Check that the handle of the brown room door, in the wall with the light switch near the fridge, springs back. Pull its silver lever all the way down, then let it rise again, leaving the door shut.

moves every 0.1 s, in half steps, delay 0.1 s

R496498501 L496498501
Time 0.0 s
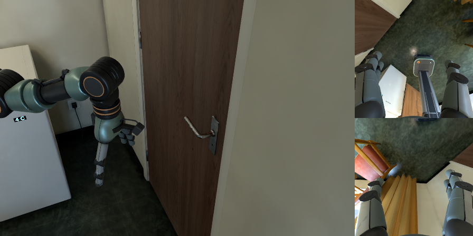C539 R424647281500600500535500594126t500425646i512574647m488574647e353616307 L465647392500600500466500406126t500575645i512426647m488426647e395616418

R496502501 L496502501
R497510503e504506499 L497510500e504506499
R499524501e504520499 L497524500e504520499
R499536501e504534499 L497536500e504534499
R497546500e501540499 L499546501e503540500
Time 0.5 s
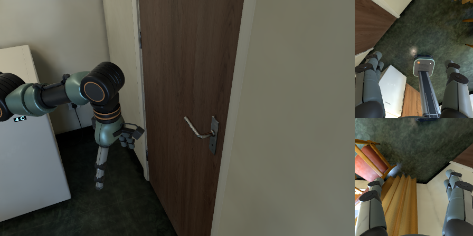C539 R424651281500600500535500594126t500425646i512574647m488574647e353619307 L465651392500600500466500406126t500575645i512426647m488426647e395619418

R497556500e500546500 L499556501e500544500
R496550501e500542500 L497550503e500542500
R496540501e503536500 L496540501e501538499
R497538503e503536500 L496538501e501536499
R497540503e503536500 L496540501e501536499
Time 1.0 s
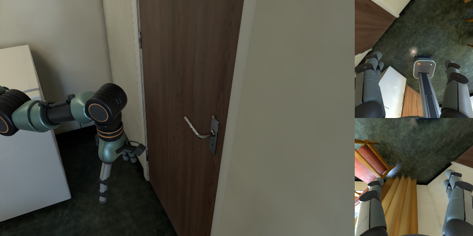C539 R424664281500600500535500594126t500425646i512574647m488574647e353631307 L465664392500600500466500406126t500575645i512426647m488426647e394631418

R499538501e504534499 L497538500e504534499
R497540500e503536497 L497540500e503536500
R497540500e501538499 L497540500e503538500
R496542501e501540499 L497542503e503540500
R496540501e503538500 L497540503e503538500
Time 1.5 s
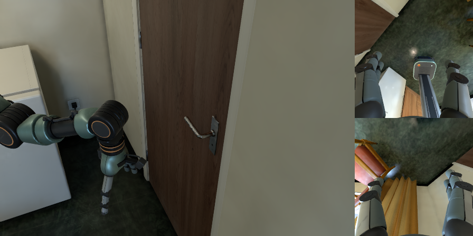C539 R424676281500600500535500594126t500425646i512574647m488574647e353642307 L465676392500600500466500406126t500575645i512426647m488426647e394642418

R497538503e504536499 L497538503e503536500
R499536501e504534499 L497536500e503534497
R499534501e504534499 L497534500e504534499
R497526500e506530497 L497526500e506532497
R497512500 L499512501
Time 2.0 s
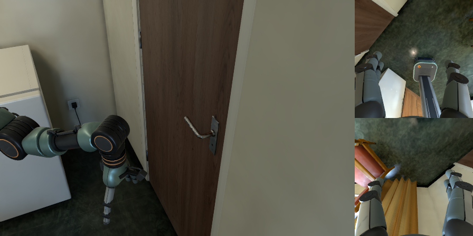C539 R424686281500600500535500594126t500425646i512574647m488574647e353653307 L465686392500600500466500406126t500575645i512426647m488426647e394653418

hold
hold
hold
hold
hold
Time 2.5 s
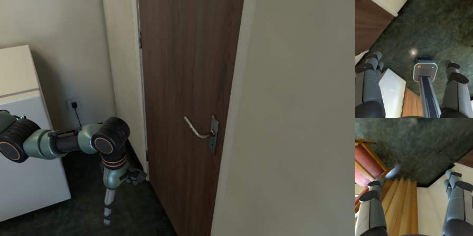C539 R424687281500600500535500594126t500425646i512574647m488574647e353656307 L465687392500600500466500406126t500575645i512426647m488426647e395656418

L502500509504504496500
L509502522507508490500
L515504537515512484500
L523504552521516478500
L526504560524520478500
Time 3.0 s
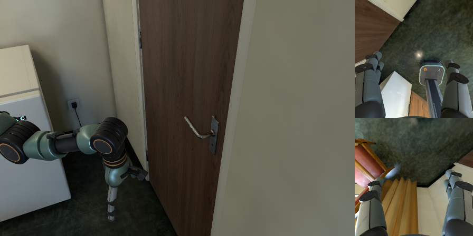C539 R424687281500600500535500594126t500425646i512574647m488574647e353656307 L468688398509599508460511409126t500575645i512426647m488426647e394658419

L526502563526520478500
L524502570528518480500
L520502574528518480500
L514504571526518478500
L511504568526520478500
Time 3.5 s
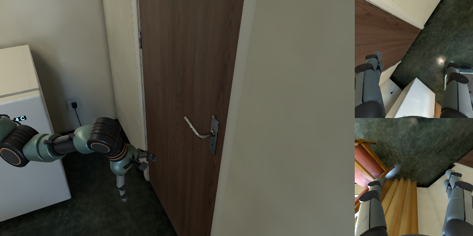C539 R424687281500600500535500594126t500425646i512574647m488574647e353656307 L476689416530592527449539423126t500575645i512426647m488426647e390666424

L514502571528520480500
L521500576528520480500
L526500582528520480500
L529500585528518480500
L530496589528518480500
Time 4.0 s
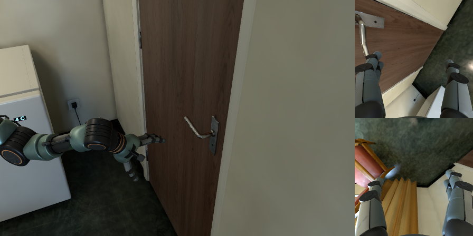C539 R424687281500600500535500594126t500425646i512574647m488574647e353656307 L482689436552576540447565446126t500575645i512426647m488426647e383676434

L530492589526518481500
L527490579525518483500
L520490566522516485500
L512490546515512489500
L506490524509506495500
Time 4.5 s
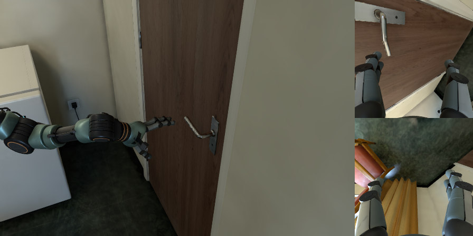C539 R424687281500600500535500594126t500425646i512574647m488574647e353656307 L490687457568557546451582470126t500575645i512426647m488426647e378681451

L501494510506504497500
hold
hold
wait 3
L496496498
hold
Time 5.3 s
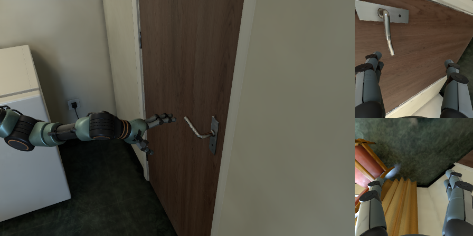C539 R424687281500600500535500594126t500425646i512574647m488574647e354655307 L491687459570554546452584474126t500575645i512426647m488426647e377681454

hold
L496498501
hold
L499498501
L510498507
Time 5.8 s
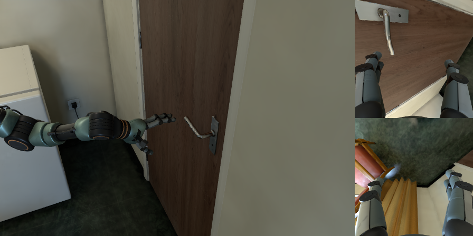C539 R424687281500600500535500594126t500425646i512574647m488574647e354655307 L490687459570554546452584474126t500575645i512426647m488426647e377681454

L524500514
L541506524
L554510532
L559510538
L557512535
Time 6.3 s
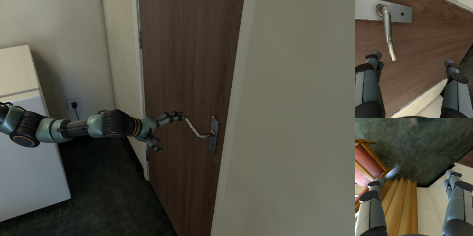C539 R424687281500600500535500594126t500425646i512574647m488574647e354655307 L501689465570554546452584474126t500575645i512426647m488426647e382677454

L544514527499500499500
L532518520
L518526511493500495500
L508534500486500494500
L503534492479500489500
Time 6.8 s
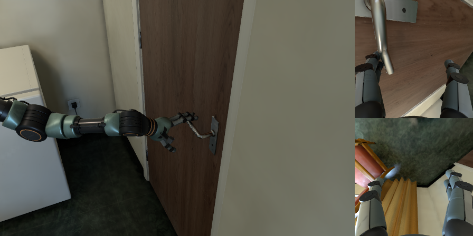C539 R424687281500600500535500594126t500425646i512574647m488574647e353656307 L511695470571555544454584471126t500575645i512426647m488426647e390669453

L503530486472500488500
L505536482469500487500i500504502
L506536480469500487500m500503501
L508536476468500489500i500506503m500504502
L510534472468500489500i500508503m500505502
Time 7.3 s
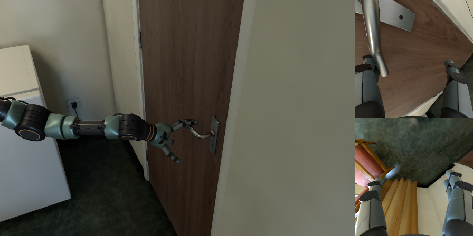C539 R424687281500600500535500594126t500425646i512574647m488574647e354655307 L513701466578554531464579451126t500575645i512421644m488423645e388670455

L510532469469502490500i500509504m500506503
L510532466469502490500i500510504
L511526468472502490500i500511505m500507503
R500500500 L510522469476502492500i500512505
L508518473483502497500i500513505m500507503
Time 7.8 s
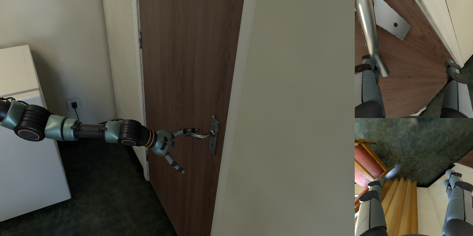C539 R424687281500600500535500594126t500425646i512574647m488574647e354655307 L516707460584551517473567431126t500575645i512421644m488424646e388671455

L507518475490502498500i500514505
Li500514506m500507503
Li500515506m500507502
Li500516506
Li500517506
Li500518507
L498506491503502506500i500518507
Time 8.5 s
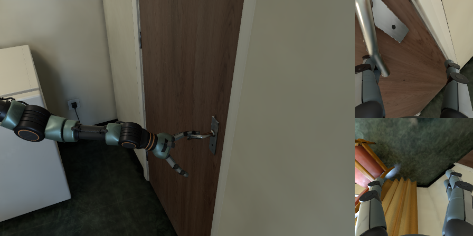C539 R424687281500600500535500594126t500425646i512574647m488574647e354655307 L517708458586549514476564427126t500575646i512423645m488426646e388671454

L496502498508502509500i500518507
R500500497 L494498508518502513500i500519507
L489492515526502514500m500503502
L488486519531502515500m500499500
L488484522533502518500m500496499
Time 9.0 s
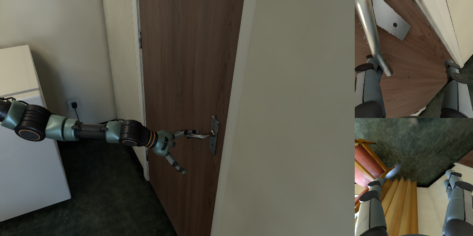C539 R424687281500600500535500594126t500425646i512574647m488574647e354655307 L516706461583552519472570434126t500575646i512428647m488431648e388671455

R499500499 L488480522533502518500i500513504m500496498
L489478521533502518500i500511503
L491476519533500518500i500509503m500498499
L491476517533500518500i500507502
R497498500 L489472515533500518500i500505502
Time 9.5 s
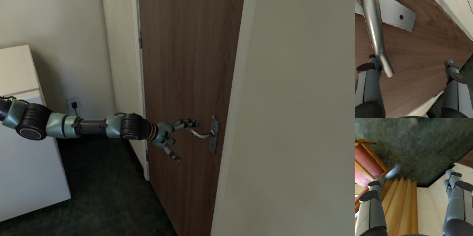C539 R424687281500600500535500594126t500425646i512574647m488574647e354655307 L514700468576555534461581456126t500575646i512432649m488427647e390669454

L488470514531500515500i500504501
L483462502521500511500i500503501
L475458491i500502501
L458460479i500498499
L439466469i500493498
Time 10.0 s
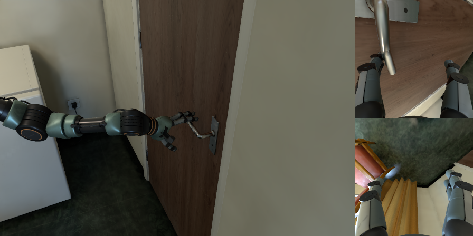C539 R424687281500600500535500594126t500425646i512574647m488574647e353656307 L510692470570555545453584473126t500575646i512434650m488426646e390669453

L421472459i500493497
R497498500 L413474453
L415478456i500497499
L425480460
L444484472
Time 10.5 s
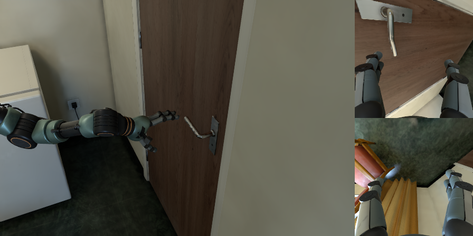C539 R424687281500600500535500594126t500425646i512574647m488574647e354655307 L491685460571554545453584473126t500575646i512427647m488426646e378680455

L465490483
L483494491
hold
hold
hold
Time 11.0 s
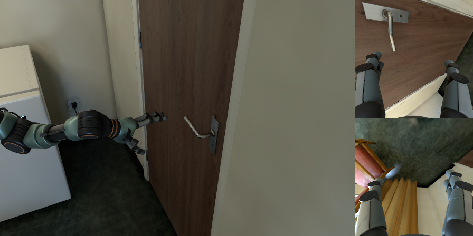C539 R424687281500600500535500594126t500425646i512574647m488574647e354655307 L484683456570554546453584473126t500575645i512426647m488426646e374684454

hold
hold
hold
hold
hold
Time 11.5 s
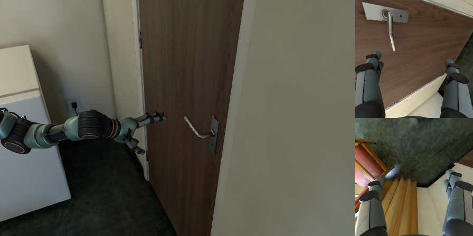C539 R424687281500600500535500594126t500425646i512574647m488574647e354655307 L484683456570554546453584473126t500575645i512426647m488426646e374684454

hold
hold
hold
hold
hold
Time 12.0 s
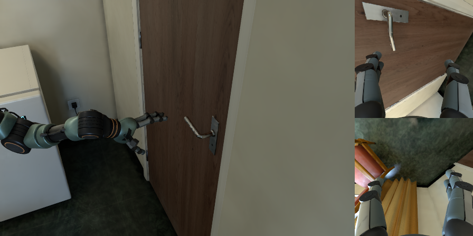C539 R424687281500600500535500594126t500425646i512574647m488574647e354655307 L484683456570554546453584473126t500575645i512426647m488426646e374684454

done
